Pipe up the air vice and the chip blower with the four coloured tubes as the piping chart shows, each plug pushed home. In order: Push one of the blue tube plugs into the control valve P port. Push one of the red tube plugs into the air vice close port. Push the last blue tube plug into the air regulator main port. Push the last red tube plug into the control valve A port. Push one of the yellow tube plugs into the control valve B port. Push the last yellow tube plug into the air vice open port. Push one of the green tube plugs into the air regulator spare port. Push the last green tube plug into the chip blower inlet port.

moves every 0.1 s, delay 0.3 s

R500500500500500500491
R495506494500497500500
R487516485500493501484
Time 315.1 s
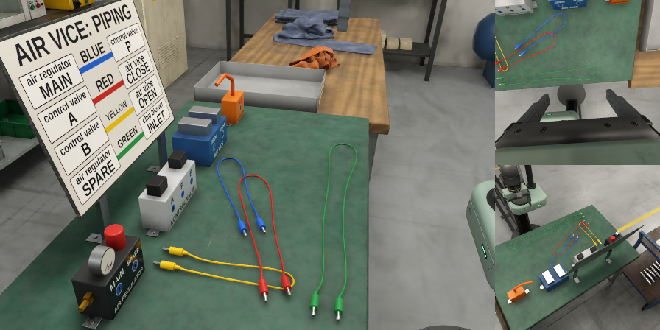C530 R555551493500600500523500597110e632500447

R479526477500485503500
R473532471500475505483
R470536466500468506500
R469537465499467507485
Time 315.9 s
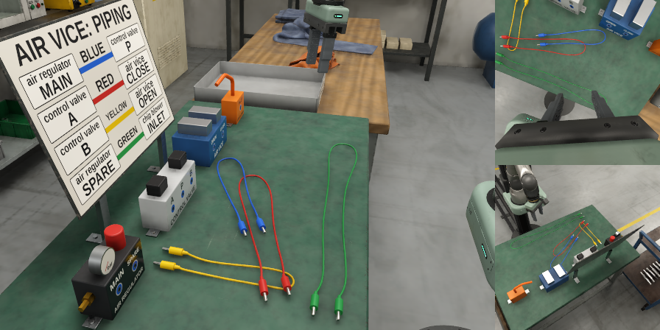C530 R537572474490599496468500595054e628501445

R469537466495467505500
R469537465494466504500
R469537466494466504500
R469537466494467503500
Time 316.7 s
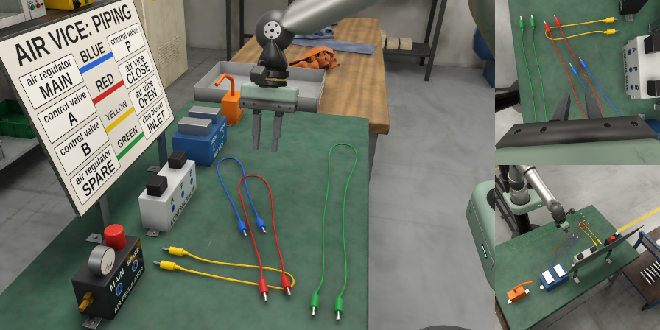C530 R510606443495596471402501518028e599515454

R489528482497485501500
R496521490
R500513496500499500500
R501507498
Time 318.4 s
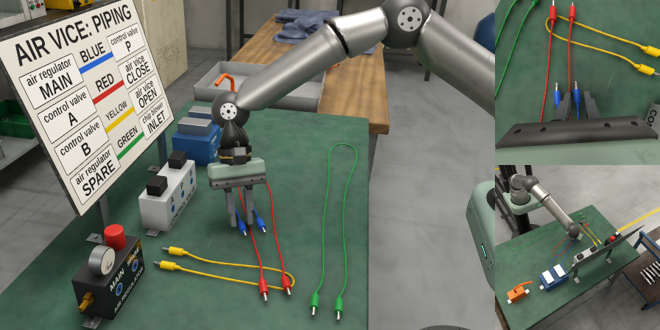C530 R499638426509593464403500475024e574542456

hold
hold
hold
hold
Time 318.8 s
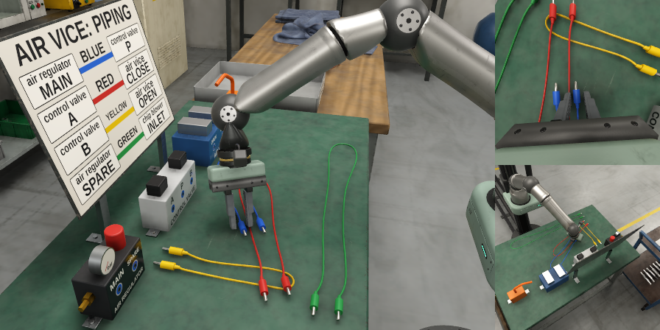C530 R500639425510593464403500474024e574543456

hold
hold
R499486501500504500500
R499473501500510500500
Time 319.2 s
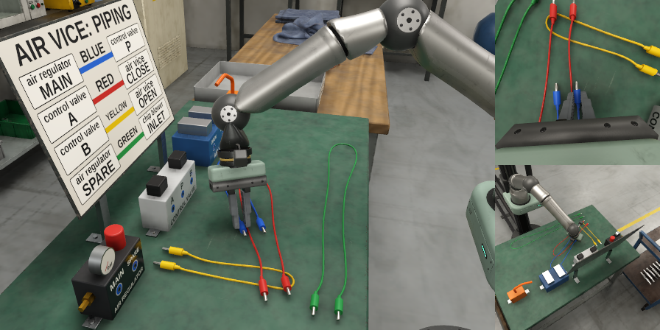C530 R500639425510593464403500475012e574543456

R499472502500520501500
R496479503500530500500
R495482505500534500500
R493484508500534500500
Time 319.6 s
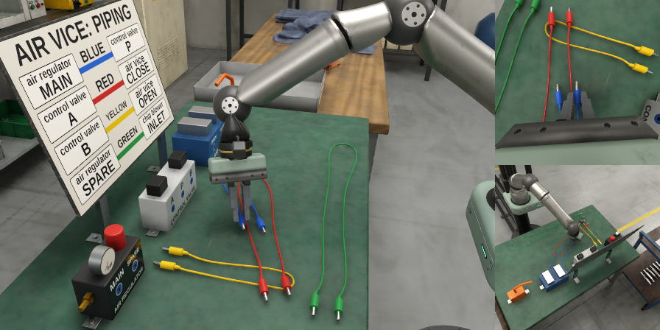C530 R499631426505593463401500486012e578536456

R491487510500535500500
R488492512500535500500
R487496513500534500500
R487499514500535500500
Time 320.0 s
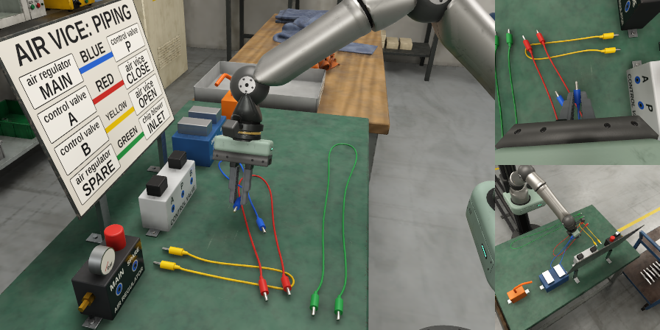C530 R497624428488593465405500531012e584528453

R487502513501535500500
R486504512501535500500
R485506511500535500500
R486508510500535500500e492508465
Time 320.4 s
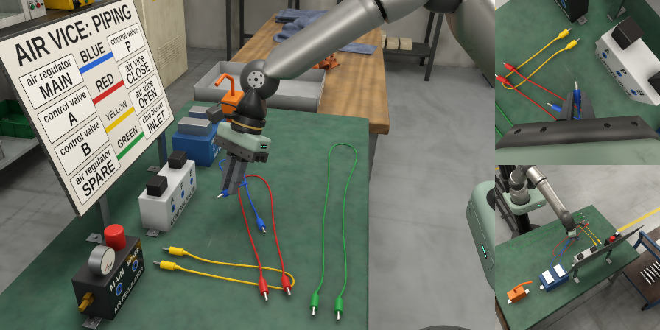C530 R492622434472593475435500576012e587524447

R487511507501535500500
R487513504501534500500
R486513504500525500500
R485511503500515500500
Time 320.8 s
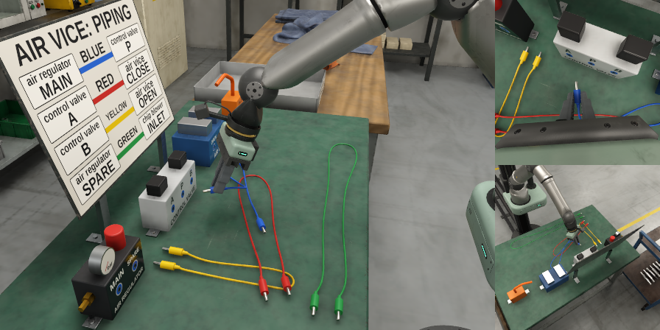C530 R485625439463593494483500599012e585525434

R489507503500507500500
R493503502
hold
R499500500500500500500
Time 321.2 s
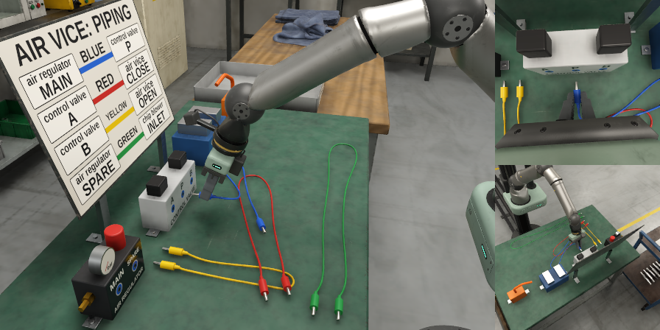C530 R479630441464593509522500598012e579533422

hold
hold
R496500500
R492499500
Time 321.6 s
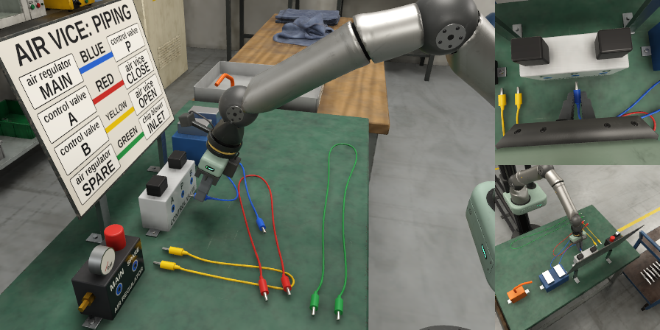C530 R477631441464593509524499597012e578535422

R491500501
R491500502
R490500503500500501500
R487501503500500502500
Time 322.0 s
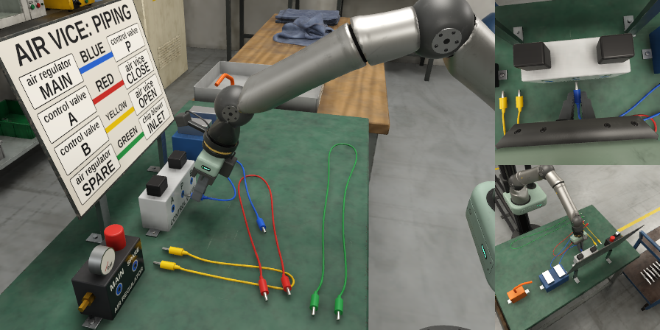C530 R475631441464593509524499597012e577536422

R483501504501500503500
R481501504501500504500
R480500504
hold
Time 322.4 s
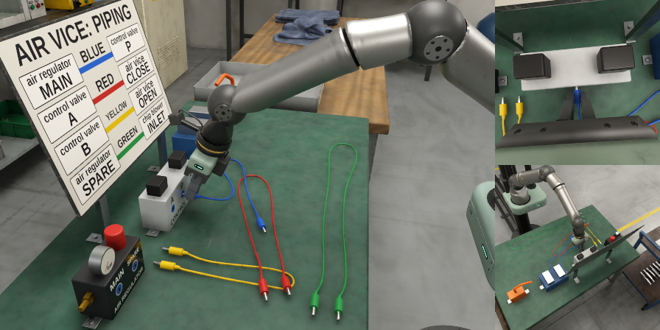C530 R472631442464593509524499597012e574539423

R488500502501500505500
R496499501500500504500
R500499500500500503500
R502499499500500501500
